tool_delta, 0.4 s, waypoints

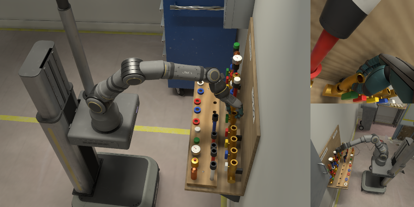R 255 1160 919, 5 100 -4, 81 -7 -58, 19, tips 13 22 104, 20 54 106, 5 53 105. Base. Camera 1348, -5 76 65, 100 7 0

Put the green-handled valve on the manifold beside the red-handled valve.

R501501505502500506485t502514496i499493498m500495498 B500500500
